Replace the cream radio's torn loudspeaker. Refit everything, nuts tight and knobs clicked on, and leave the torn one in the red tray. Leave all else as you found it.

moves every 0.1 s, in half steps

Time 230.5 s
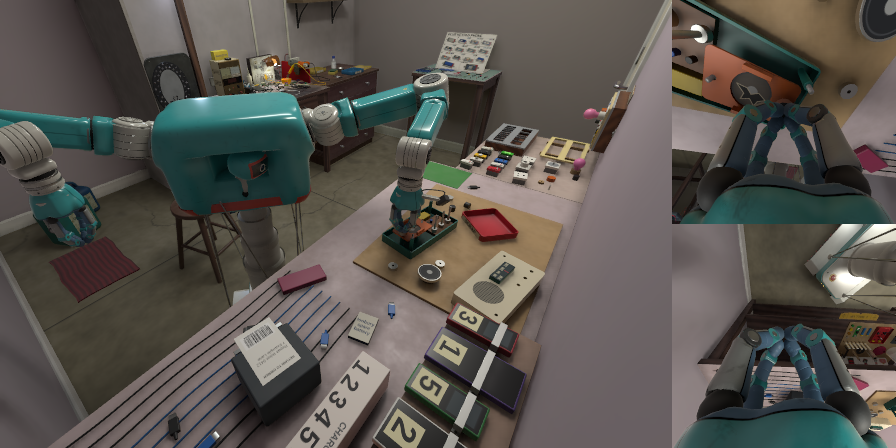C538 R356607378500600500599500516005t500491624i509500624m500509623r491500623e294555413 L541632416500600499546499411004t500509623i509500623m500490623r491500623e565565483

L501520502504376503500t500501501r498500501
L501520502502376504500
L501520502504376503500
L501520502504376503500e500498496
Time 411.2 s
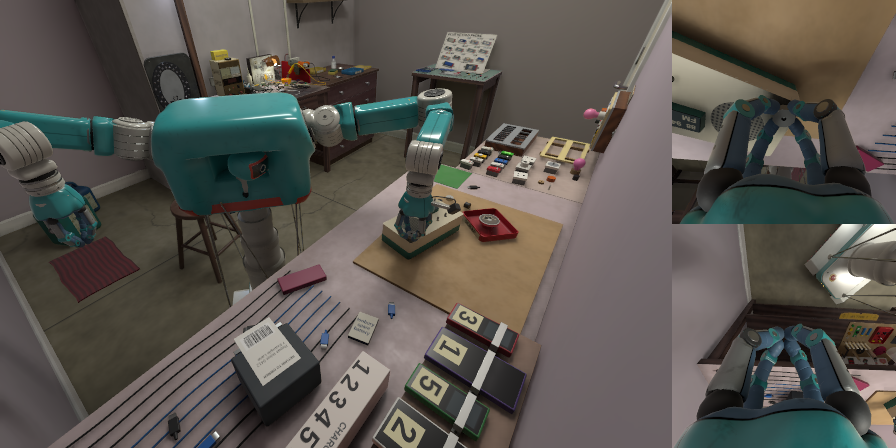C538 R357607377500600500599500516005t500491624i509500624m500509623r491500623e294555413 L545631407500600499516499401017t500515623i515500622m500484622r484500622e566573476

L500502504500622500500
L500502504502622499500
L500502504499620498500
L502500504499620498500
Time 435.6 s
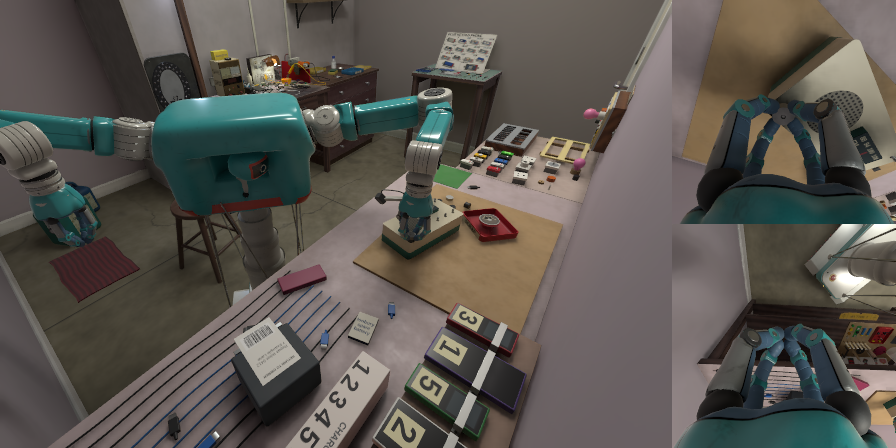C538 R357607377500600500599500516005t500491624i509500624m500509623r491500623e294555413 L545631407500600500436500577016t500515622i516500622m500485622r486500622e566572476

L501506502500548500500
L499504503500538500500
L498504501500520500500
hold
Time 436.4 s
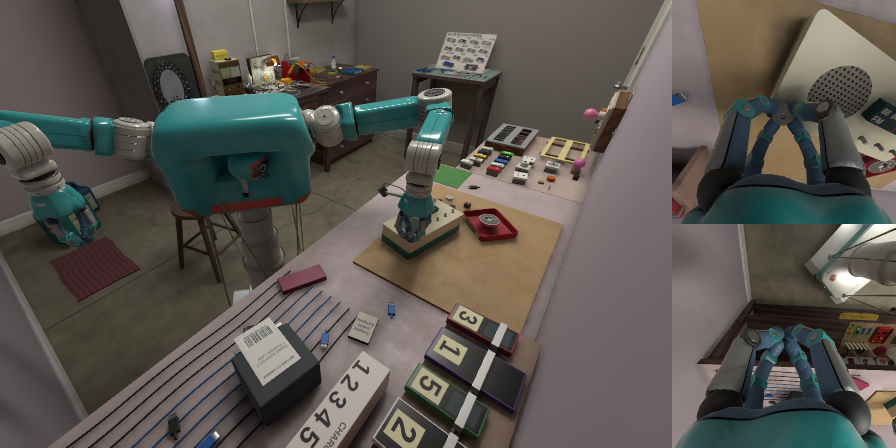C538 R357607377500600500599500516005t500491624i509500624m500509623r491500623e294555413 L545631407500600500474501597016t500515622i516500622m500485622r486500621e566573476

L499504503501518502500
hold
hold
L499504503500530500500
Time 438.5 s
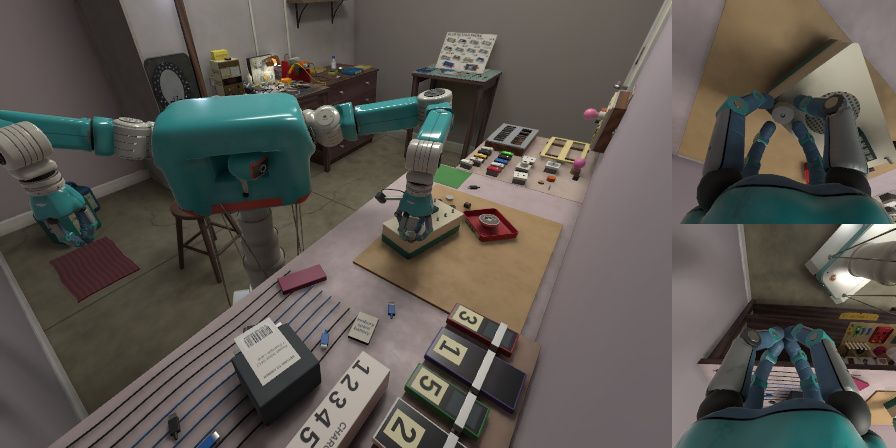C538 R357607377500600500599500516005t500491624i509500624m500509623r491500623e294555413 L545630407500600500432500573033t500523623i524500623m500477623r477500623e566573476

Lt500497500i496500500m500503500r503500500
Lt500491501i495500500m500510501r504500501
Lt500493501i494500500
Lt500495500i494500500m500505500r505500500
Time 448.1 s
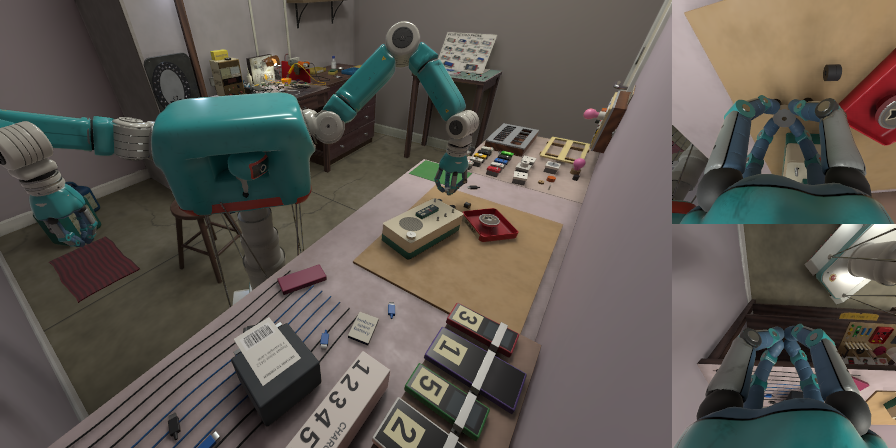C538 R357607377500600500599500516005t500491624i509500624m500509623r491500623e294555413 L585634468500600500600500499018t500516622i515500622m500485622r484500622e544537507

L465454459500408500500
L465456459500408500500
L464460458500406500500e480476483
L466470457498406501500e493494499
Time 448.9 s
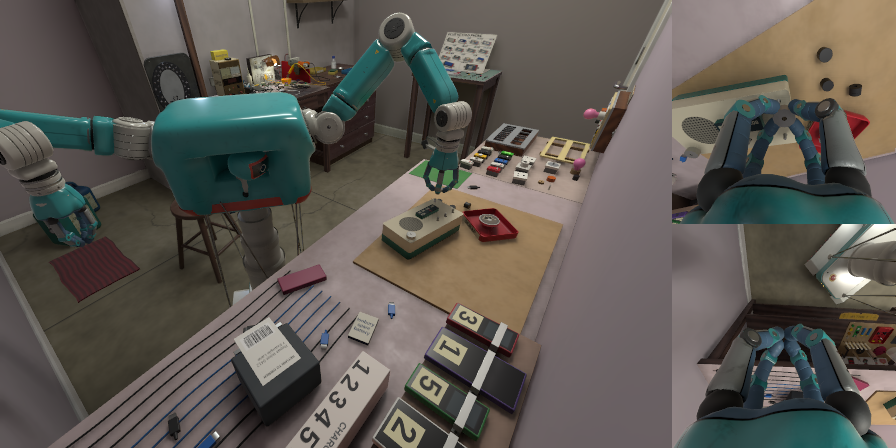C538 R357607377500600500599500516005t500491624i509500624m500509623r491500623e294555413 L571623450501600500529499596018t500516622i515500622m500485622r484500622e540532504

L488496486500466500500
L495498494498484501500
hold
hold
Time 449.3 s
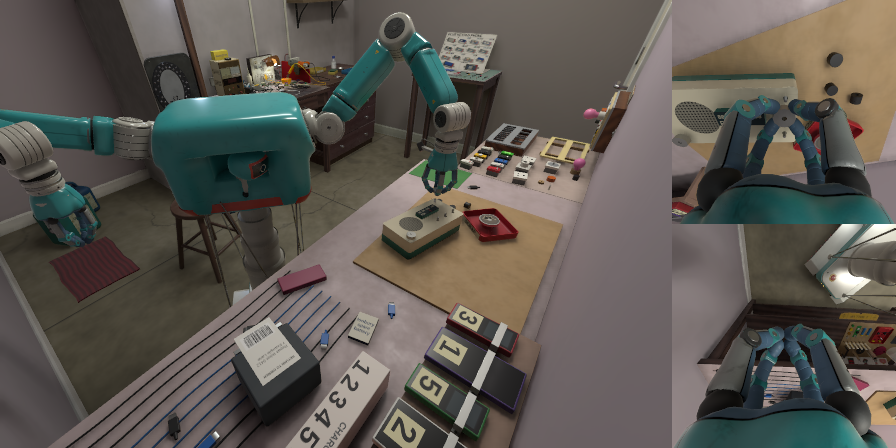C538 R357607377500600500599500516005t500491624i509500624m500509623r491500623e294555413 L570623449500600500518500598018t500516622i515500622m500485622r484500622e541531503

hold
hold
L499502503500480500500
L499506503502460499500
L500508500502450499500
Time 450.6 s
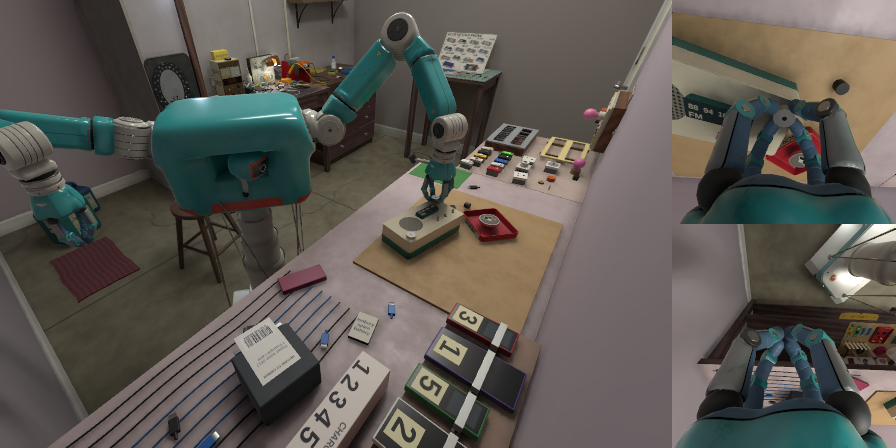C538 R357607377500600500599500516005t500491624i509500624m500509623r491500623e294555413 L570630449501600500479500598018t500516622i515500622m500485622r484500622e542531497

Li483501490m500516491r517501491
Li483501490r517501491
L500498500i483501491r517501491
Li483501491r517501491
Li483501491r517501491
L500500500500508500500i483501490r517501491
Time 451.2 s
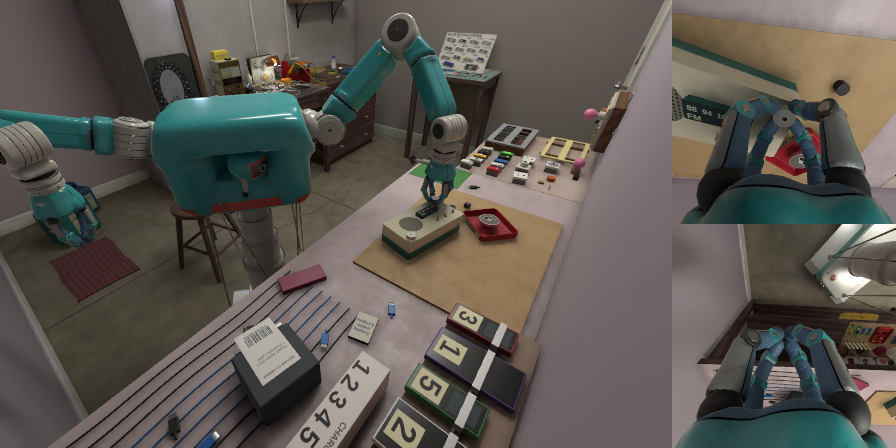C538 R357607377500600500599500516005t500491624i509500624m500509623r491500623e294555413 L570631449501600500479500598018t500516622i515500622m500485622r484500622e542531497

L498504501500550500500i483501490r517501491e513516516
L498508501500596500500i483501490r517502491
L500508500500618500500i483502491r517502491
L499506498500622500500i484502491r517502491
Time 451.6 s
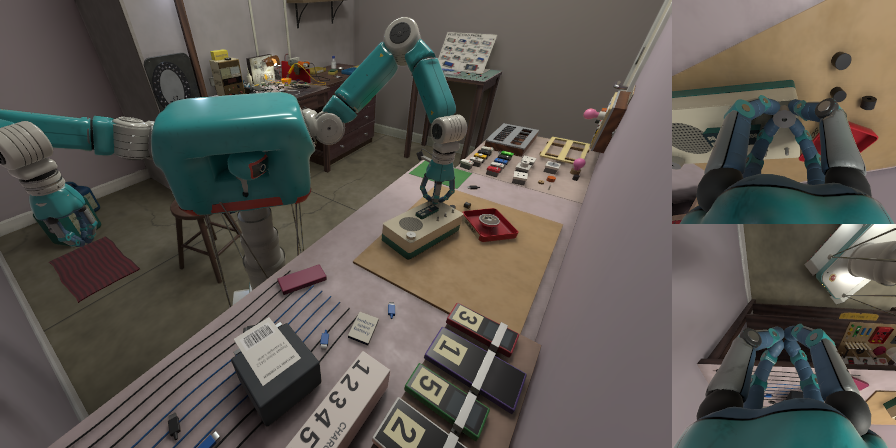C538 R357607378500600500599500516005t500491624i509500624m500509623r491500623e294555413 L570631450501600500536500593017t500516622i515500622m500485622r484500622e544535501

L499506498500622500500i483502491r517502491
L499506498500622500500i483502491m500516492r517502492
L499506498500624500500i483502491r516502492
L499506498500624500500i483502491r516502492
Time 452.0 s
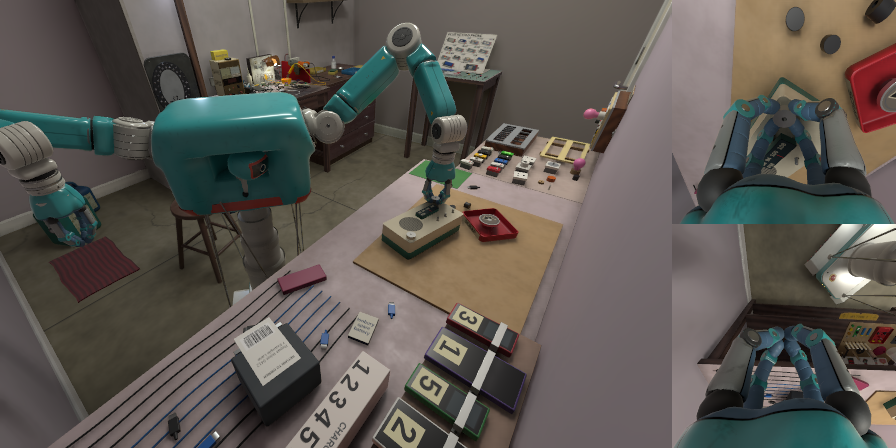C538 R357607378500600500599500516005t500491624i509500624m500509623r491500623e294555413 L570631450501600500595499530017t500516622i515500622m500485622r484500622e546538505

L499506498500624500500i483502491r516502492e515524515
L497506499500622500500i483502491r516502492
L497506499500622500500i483502491r516502492
L497506499502624499500i483502491r516502492
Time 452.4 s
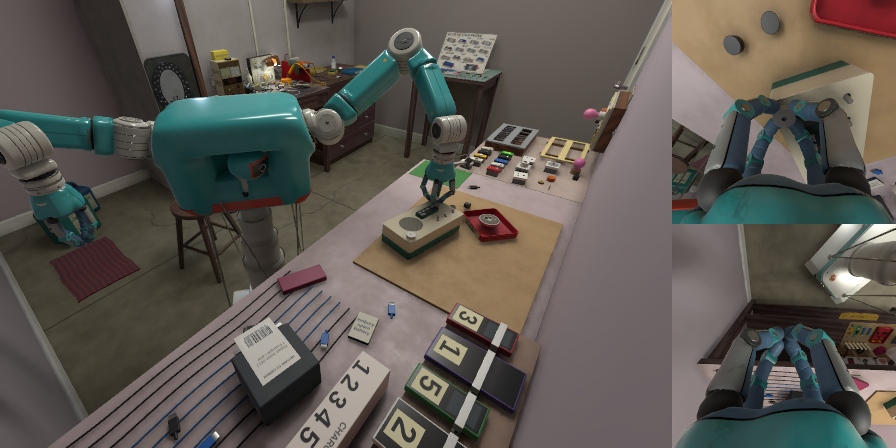C538 R357607378500600500599500516005t500491624i509500624m500509623r491500623e294555413 L570631450501600500583499444017t500516622i516500622m500485622r484500622e548542508

L496506497502624499500i483502491r516502492
L497506499501622502500i483502491r516502492
L497504499501622502500t500488494i482502491r516502492
L497504499500624500500i482502491r516502492
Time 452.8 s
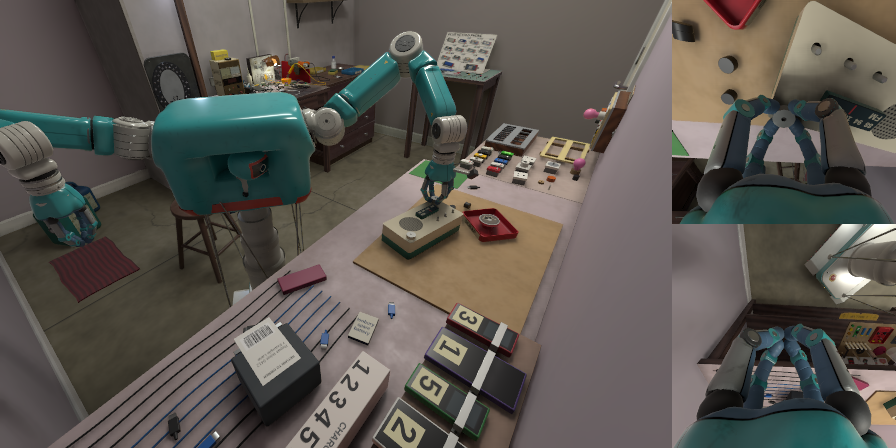C538 R357607378500600500599500516005t500491624i509500624m500509623r491500623e294555413 L570631450501600500508500400017t500515622i516500622m500484622r484500622e549544510

L497506499500624500500i482502491m500517491r516502492e508518507
L497506499500624500500i482502491r516502492
L497504499501622502500i482502491r516502492
L497504499503622501500i483502491r516502492
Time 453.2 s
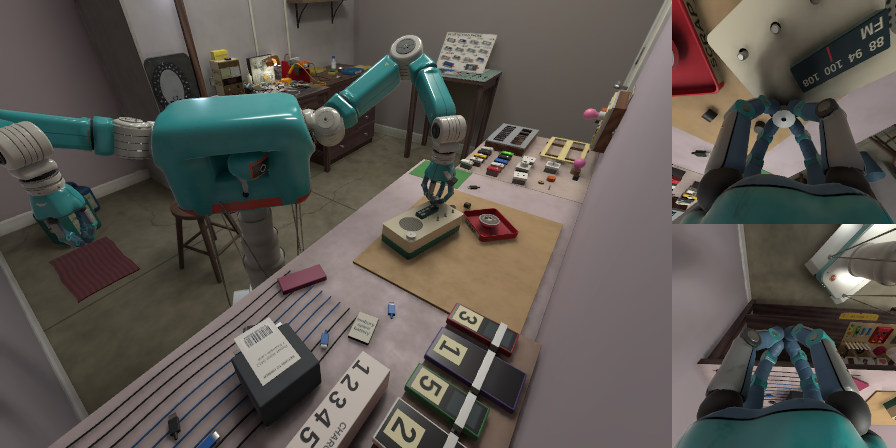C538 R357607378500600500599500516005t500491624i509500624m500509623r491500623e294555413 L570631450501600500427501432017t500515622i515500622m500484622r484500622e550546511

L497506499502624499500i483502491r516502492
L497504499500624500500i483502491r517502491
L497504499501622502500i483502491r517502491
L499504498501622502500i483502491r517502491e509514504
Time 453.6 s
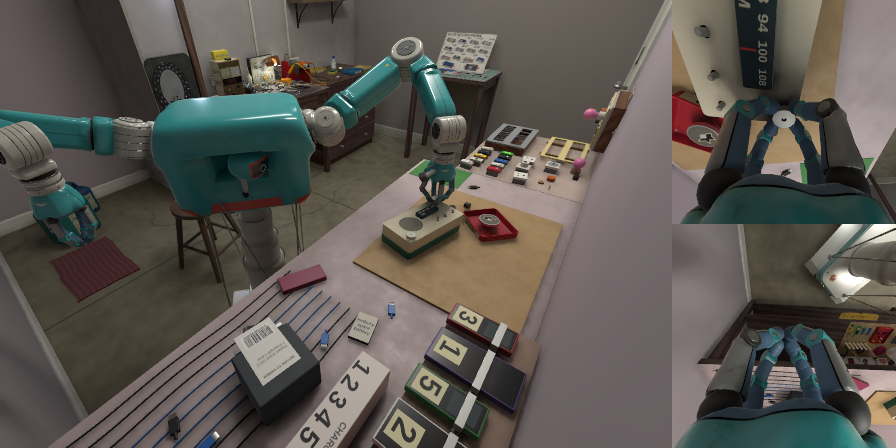C538 R357607378500600500599500516005t500491624i509500624m500509623r491500623e294555413 L570631450501600500401501515017t500515622i515500622m500484622r484500622e551548512

L499504498500622500500i483502491r517502491
L499504498500616500500i484502491r517502491
L499504498500574500500i484502491r517502491
L499504498500528500500i484502491r517502491
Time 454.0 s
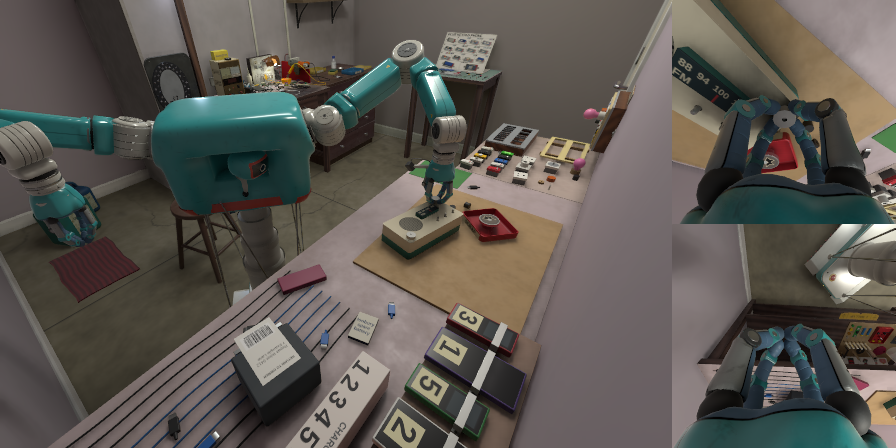C538 R357607378500600500599500516005t500491624i509500624m500509623r491500623e294555413 L570631450501600500438500579017t500516622i515500622m500484622r484500622e552549513

Li484502491r517502491
Li484502491r517502491
Lt500491496i488502494m500513494r513502494
L499502498t500497498i496501498m500505498r505501498
L500500500500498500500t500501500i501500500m500499500r499500500
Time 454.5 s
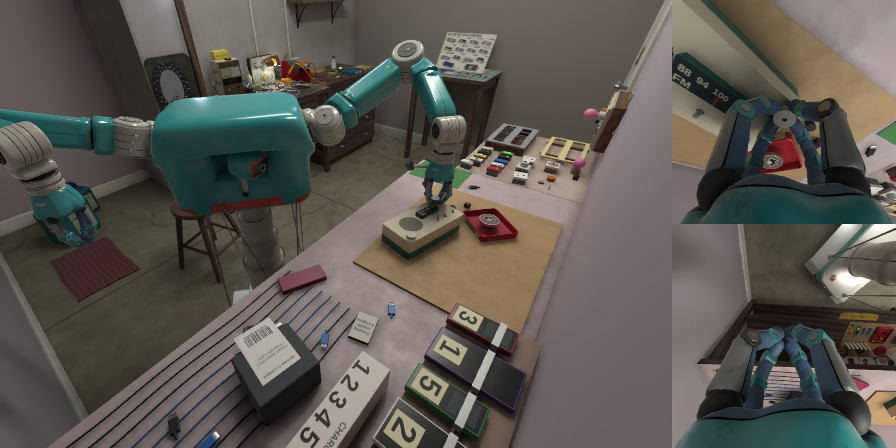C538 R357607378500600500599500516005t500491624i509500624m500509623r491500623e294555413 L570631450501600500440500580018t500516622i515500622m500484622r483500622e551549513

L500498500500494500500t500502500i502500500m500498500r498500500
L500496500500482500500t500503500i503500500m500497500r497500500
L500490500498444501500t500503500i503500500m500496500r497500500
L500484500498404501500t500503500i503500500m500497500
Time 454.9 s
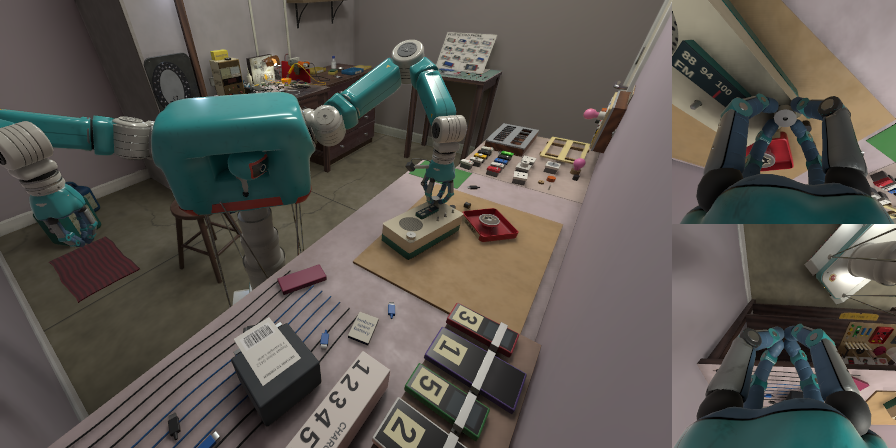C538 R357607377500600500599500516005t500491624i509500624m500509623r491500623e294555413 L570631449501600500425500567025t500520623i518500622m500481622r480500623e551549513

L501480502500384500500t500501500e495494503
L501480502500388500500t500501500i502500500m500499500r499500500
L500486500500428500500t500501500i502500500m500498500r499500500
Li503500501m500498501
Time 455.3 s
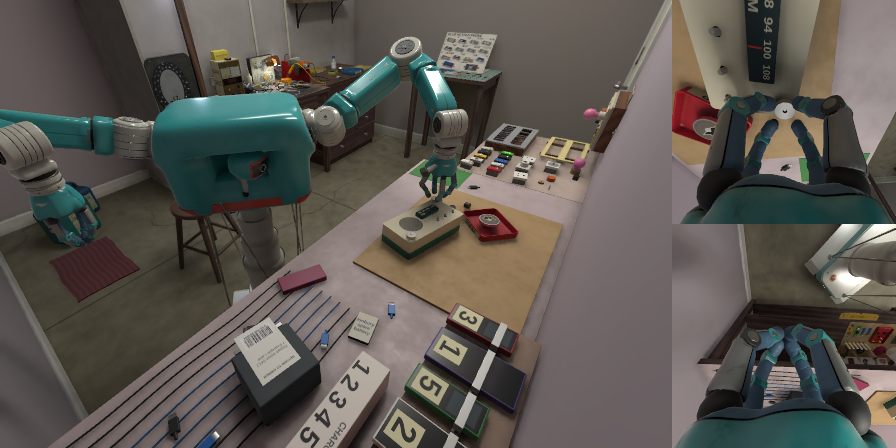C538 R357607377500600500599500516005t500491624i509500624m500509623r491500623e294555413 L570627449501600500400501500029t500521623i521500622m500479622r478500623e550547513

Lt500502501r499500501
hold
L499498503500492500500t500497500i497500500m500504500r503500500
L499498503500452500500t500488500i489500500m500512500r512500500
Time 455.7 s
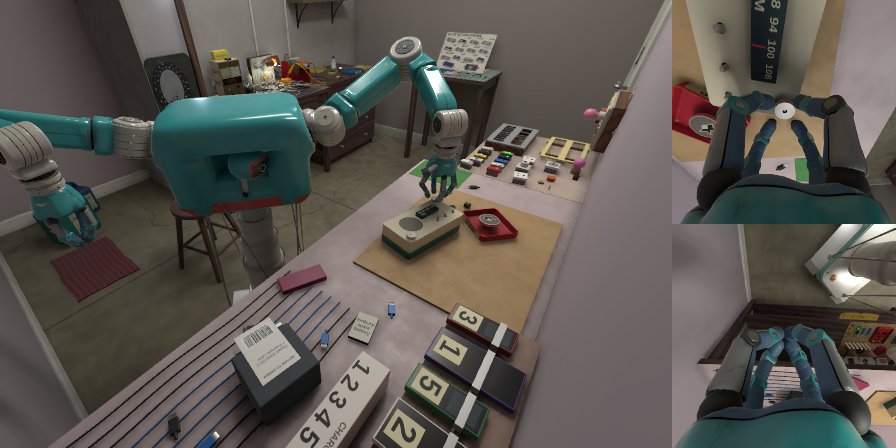C538 R357607377500600500599500516005t500491624i509500624m500509623r491500623e294555413 L570627449501600500400501496031t500522623i522500623m500478623r478500623e550547513

L500498500498410501500t500488500i488500500m500512500r513500500
L500498500498390501500t500495499i495500499m500505499r505500499
L501498502500386500500t500490495i485500493m500515492r515500492
L501498502500386500500t500497500i497500500m500503500r503500500e497494495
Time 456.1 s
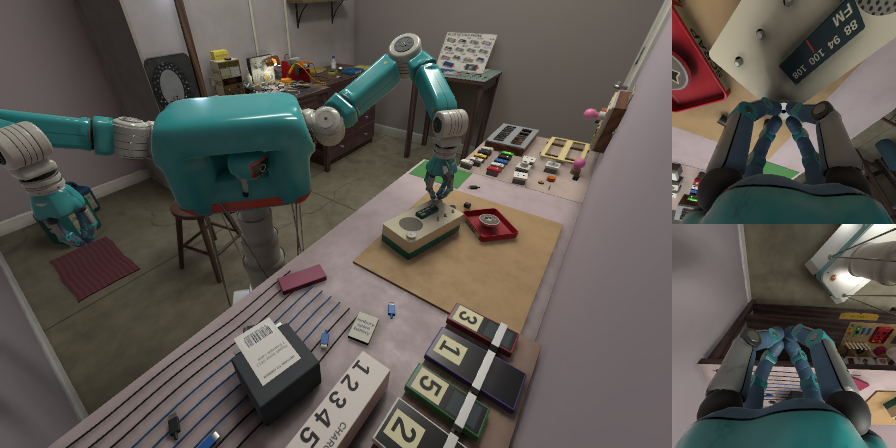C538 R357607377500600500599500516005t500491624i509500624m500509623r491500623e294555413 L570627449501600500429501430007t500511622i511500622m500490622r490500622e549545512

L500498500500386500500t500492496i489500494m500511494r512500494
L498498501500386500500t500490494i486500491m500515491r516500490
L499498503500386500500t500501502i501500502m500499502r498500502
L499498503498386501500t500501501i500500501m500501500r501500500
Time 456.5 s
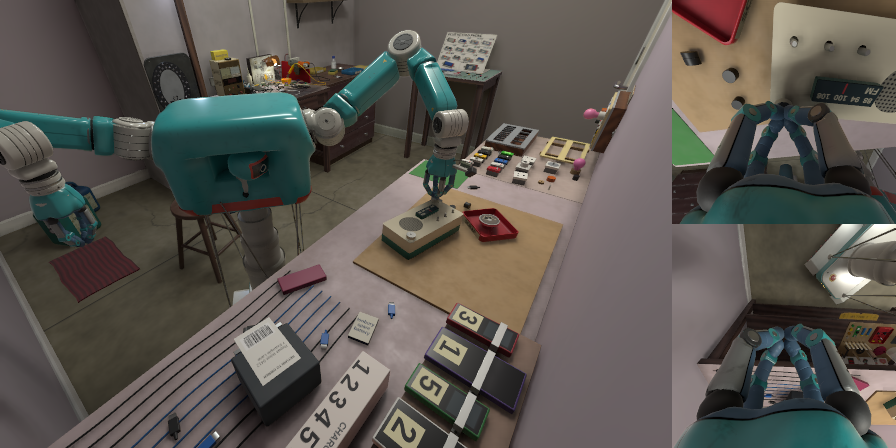C538 R357607377500600500599500516005t500491624i509500624m500509623r491500623e294555413 L570627449501600501505501400001t500507621i507500621m500493621r493500621e548542510

L500498500500384500500
L500498500500384500500t500501500i501500501m500499501r499500501e495490491
L501498502500386500500t500500501
L501498502500386500500
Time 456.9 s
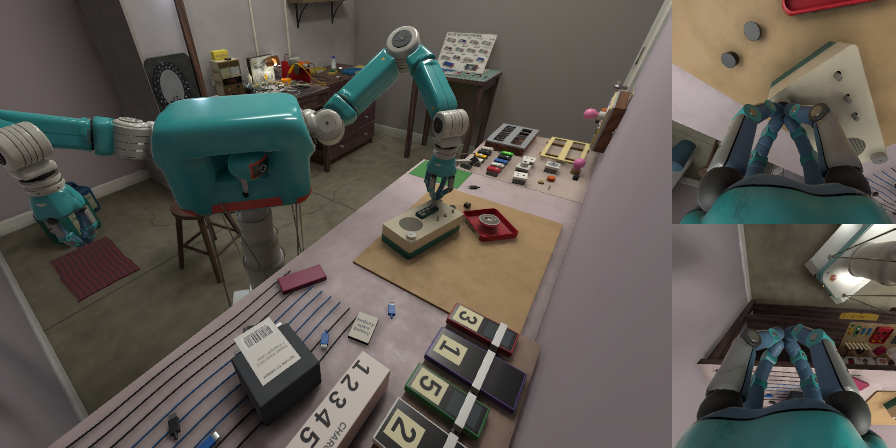C538 R357607377500600500599500516005t500491624i509500624m500509623r491500623e294555413 L570627449500600500579500438005t500510623i509500623m500491623r491500623e546540508

L498498501500386500500
L498498501500386500500
L500498500500386500500e491484487
L501498502500384500500
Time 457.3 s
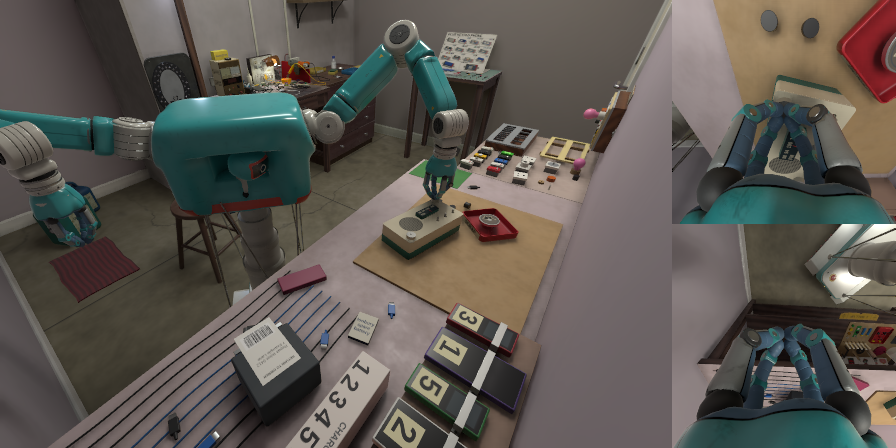C538 R357607377500600500599500516005t500491624i509500624m500509623r491500623e294555413 L570627449500600501598499518005t500509624i510500623m500490623r491500623e544536505

L501498502500386500500
L501498502500386500500e487482480
L500498500500386500500e494490489
L500498500500384500500
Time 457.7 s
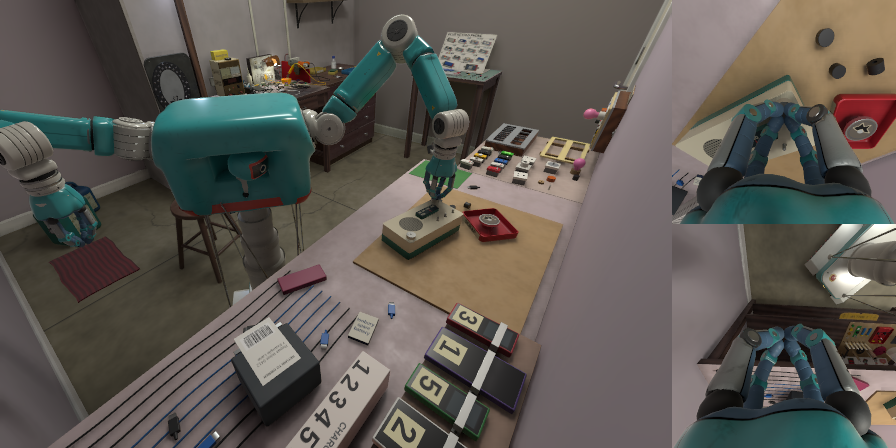C538 R357607377500600500599500516005t500491624i509500624m500509623r491500623e294555413 L570627449500600501551499586005t500509624i510500623m500490623r491500623e542532501

L501500502499392498500e490484480
L499508503500432500500
L499516503498484501500
L499518503498546501500
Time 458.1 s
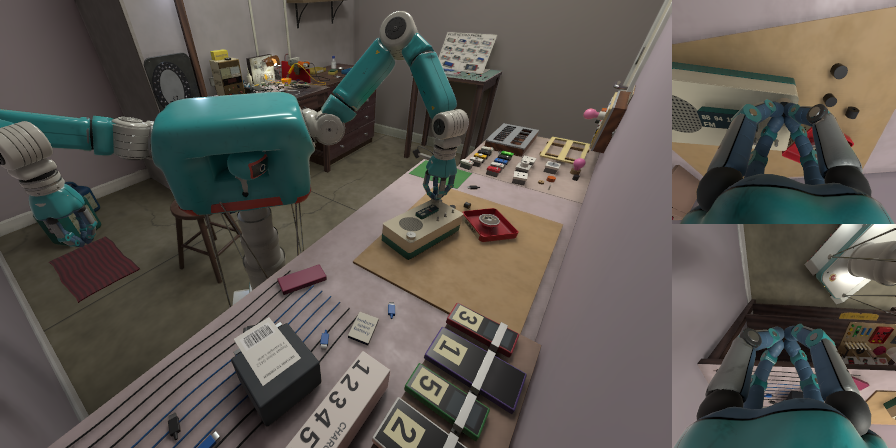C538 R356607377500600500599500516005t500491624i509500624m500509623r491500623e294555413 L570628449501600500504500600005t500509623i510500623m500491623r491500623e541530499

L498518501501596502500
L498518501503620501500
L498518501501624502500t500501500
L498518501501624502500i499500500
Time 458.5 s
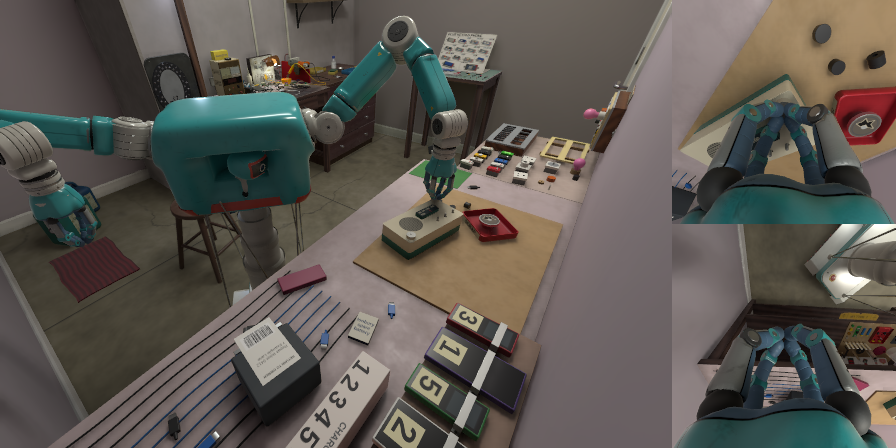C538 R356607378500600500599500516005t500491624i509500624m500509623r491500623e294555413 L570628449501600500573499569005t500509623i510500623m500491623r491500623e544534503

L500518500501624502500
L500516500503626501500
L500516500503626501500e519528515
L500516500501624502500e516528514
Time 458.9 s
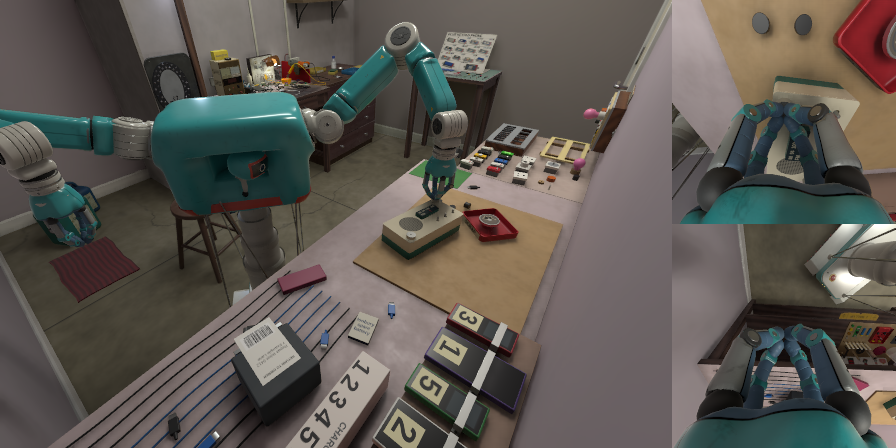C538 R356607378500600500599500516005t500491624i509500624m500509623r491500623e294555413 L570628449501600500599499486005t500509623i510500623m500491623r491500623e546538507

L500516500500624500500e514524510
L500516500500626500500
L502516499500626500500r499500500
L502516499501624502500m500501500
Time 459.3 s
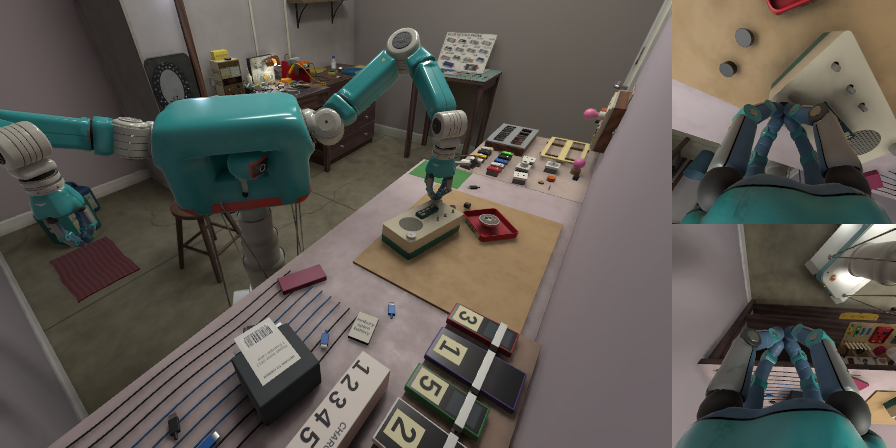C538 R356607378500600500599500516005t500491624i509500624m500509623r491500623e294555413 L570628450501600500551499414005t500509623i509500623m500490623r491500623e548542510

L502516499500624500500
L501516497500626500500i499500501
L501516497500626500500m500501501
L501516497501624502500r499500501
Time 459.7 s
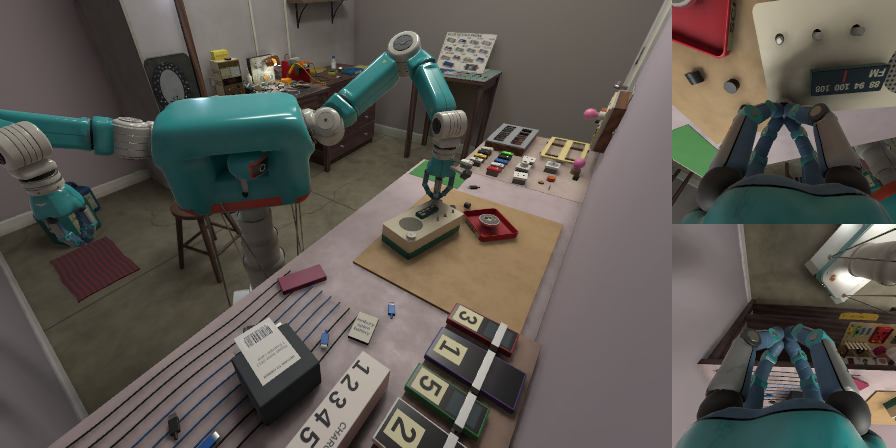C538 R356607378500600500599500516005t500491624i509500624m500509623r491500623e294555413 L570628450501600500464500407004t500509623i508500623m500491623r490500623e549544511

L499516498501624502500m500500501e513520502
L498516496501626502500i501500501e513520504
L498516496501626502500e512518501
L498516496501626502500e509514500
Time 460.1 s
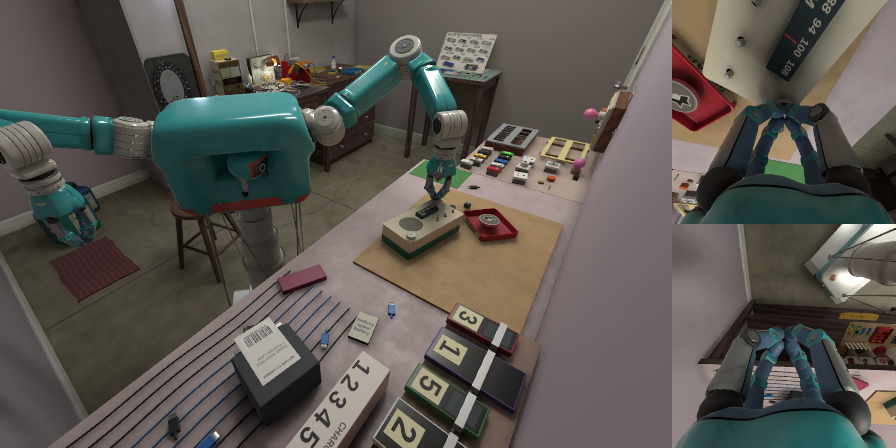C538 R357607378500600500599500516005t500491624i509500624m500509623r491500623e294555413 L570628450501600500405501470004t500509623i508500623m500491623r490500623e550547513

L499516498501626502500i502500501r500500501e509514500
L499516498500624500500m500499501e508512498
L497516499500624500500t500500501e508512498
L499516498503626501500i503500501e509514500
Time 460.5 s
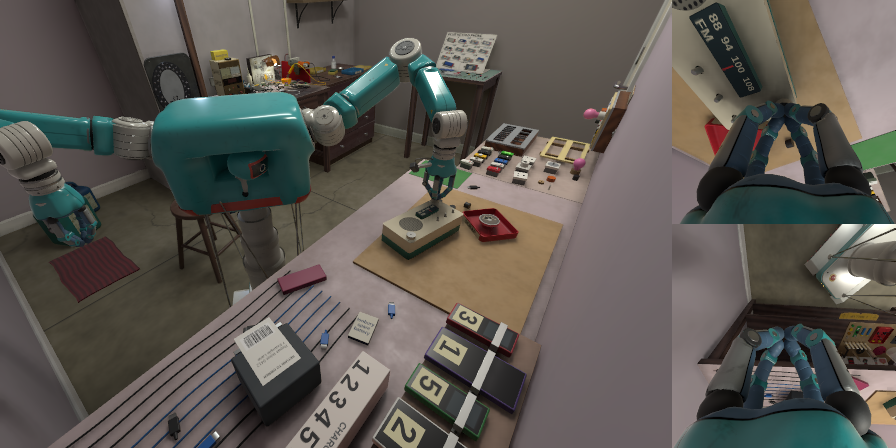C538 R356607378500600500599500516005t500491624i509500624m500509623r491500623e294555413 L570628450502600500417501556004t500509623i508500623m500492623r490500623e550548514

L499514498503618501500
L499506498501574502500t500501501
L499496498501522502500
L499494498500458500500m500498500
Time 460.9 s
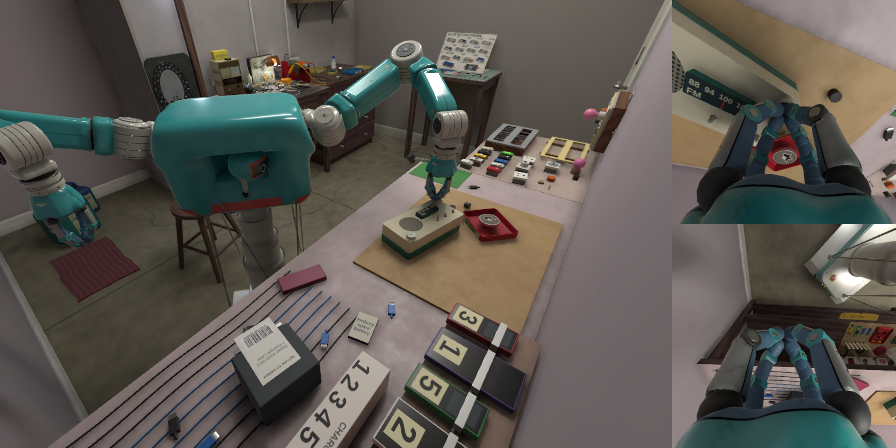C538 R357607377500600500599500516005t500491624i509500624m500509623r491500623e294555413 L570628450500600501457500590005t500509624i510500624m500491624r490500624e551550514

L498496501500408500500i500500499m500499500r501500500
L498496501498384501500t500500499i499500499r501500499
L500498500498380501500
L501498502500378500500e498494496
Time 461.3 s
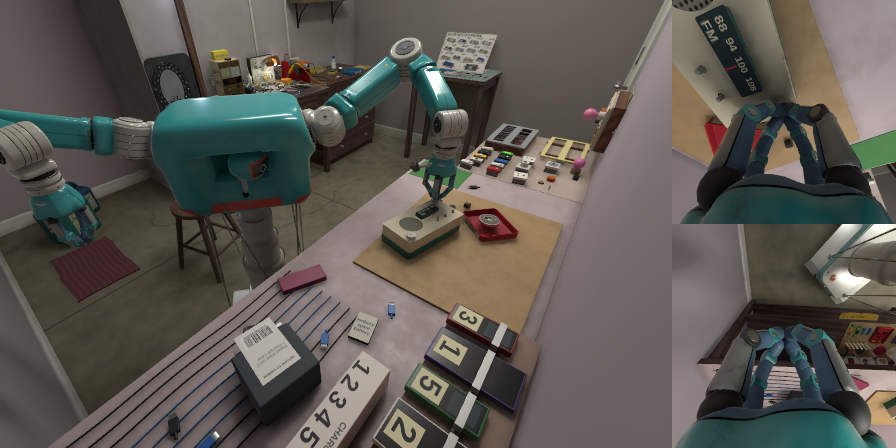C538 R357607377500600500599500516005t500491624i509500624m500509623r491500623e294555413 L570628449500600500406500534006t500510623i510500623m500490624r491500623e550547513

L501498502500378500500m500501499
L500498500500378500500
L498498501500380500500
L498498501500380500500
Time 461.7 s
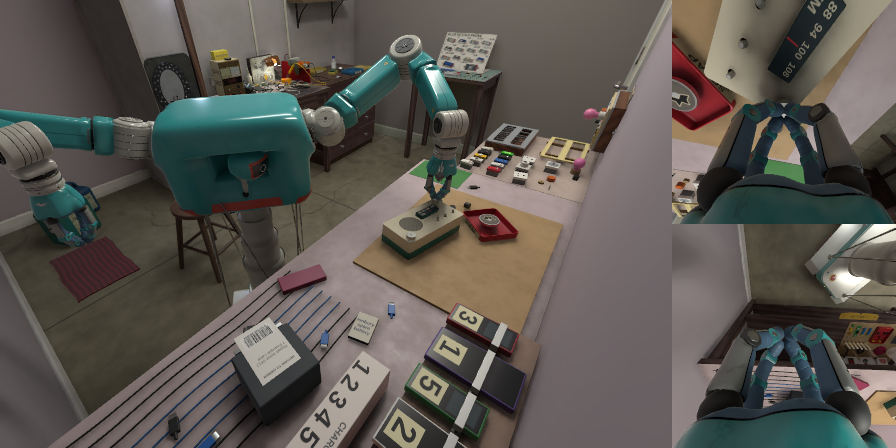C538 R357607377500600500599500516005t500491624i509500624m500509623r491500623e294555413 L570627449500600501415501448005t500510623i510500623m500491623r491500623e549545512

L499498503500378500500e495492496
L501498502500378500500
L500498500499380498500
L500498500500380500500
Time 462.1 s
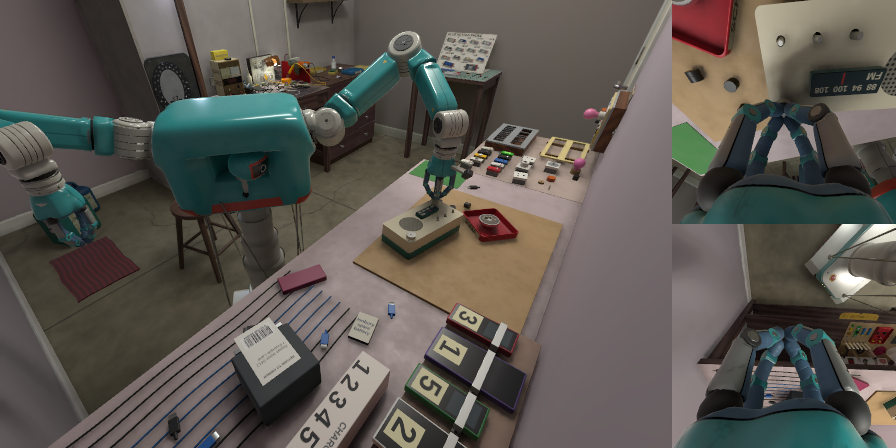C538 R357607377500600500599500516005t500491624i509500624m500509623r491500623e294555413 L570627449501600501488501401005t500510623i510500623m500491623r491500623e548543511

L498498501498378501500
L501498502500378500500e495488494
L501498502500378500500
L501498502500378500500
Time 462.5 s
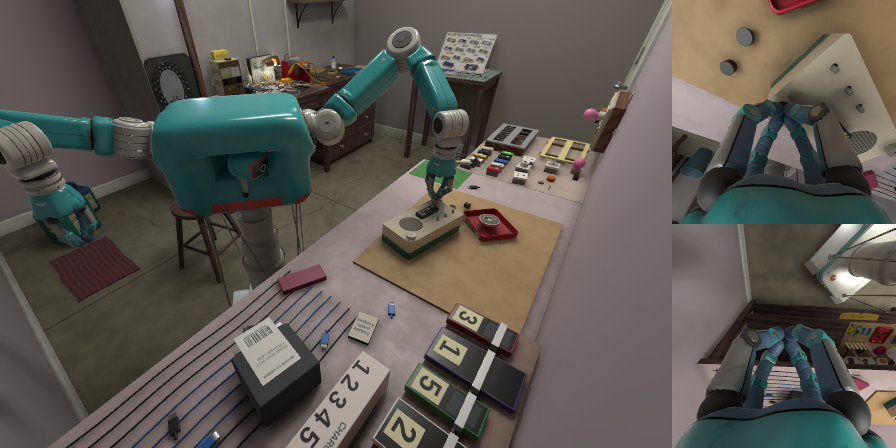C538 R357607377500600500599500516005t500491624i509500624m500509623r491500623e294555413 L570627449500600500562500421005t500510623i510500623m500491623r491500623e547540509

L499498503500380500500
L498498501500380500500
L500498500500378500500e492484484
L501498502500378500500
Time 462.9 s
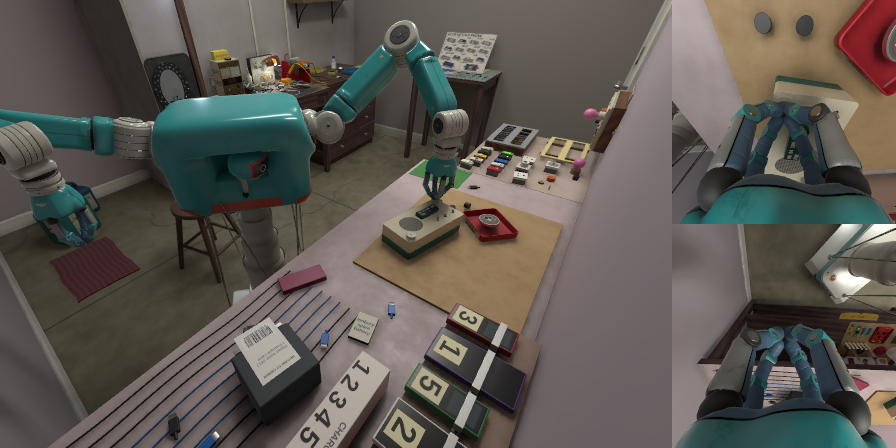C538 R357607377500600500599500516005t500491624i509500624m500509623r491500623e294555413 L570627449500600501599499511005t500510623i510500623m500491623r491500623e545536505

L501498502500378500500
L501498502500378500500
L500498500500380500500
L500498500500380500500e483478473
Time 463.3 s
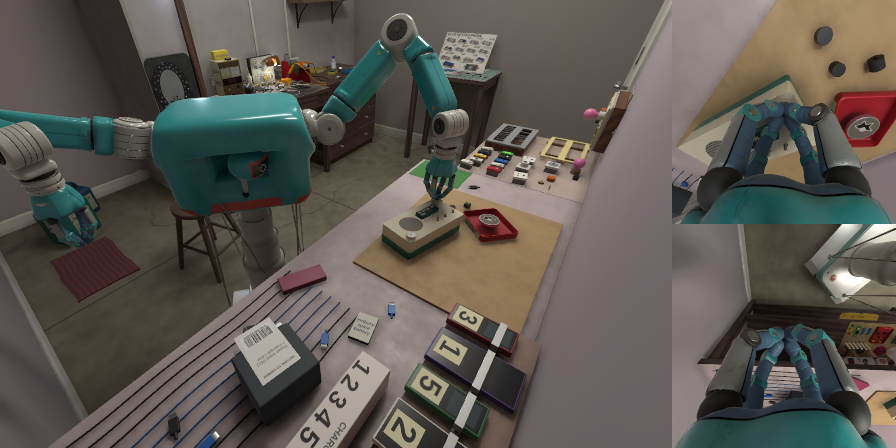C538 R357607377500600500599500516005t500491624i509500624m500509623r491500623e294555413 L570627449500600501553499585005t500510623i510500623m500491623r491500623e541531500

L499498503500386500500
L499498503500428500500
hold
hold
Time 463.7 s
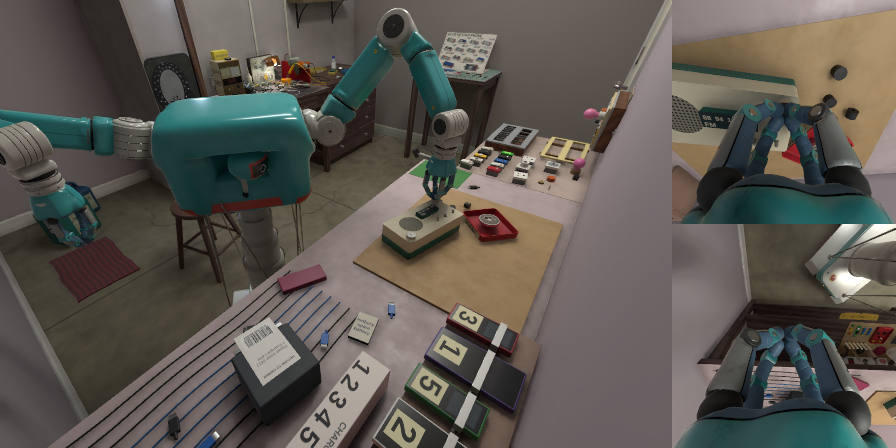C538 R357607377500600500599500516005t500491624i509500624m500509623r491500623e294555413 L570628449500600501502499600005t500510623i510500623m500491623r491500623e539528495

L501498502
L501500502500500500500
L500508500
L498518501500508500500
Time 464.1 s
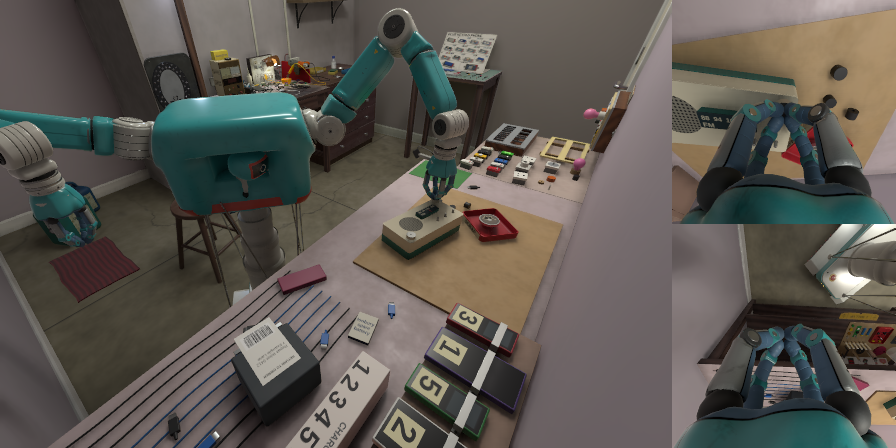C538 R357607377500600500599500516005t500491624i509500624m500509623r491500623e294555413 L570628449501600501502499600005t500510623i510500623m500491623r491500623e539528495

L498516501498550501500
L498516501499596503500m500500501
L498516501501618502500t500497499i496500498m500504498r504500498
L498516501500622500500t500493497i490500495m500510495r510500495
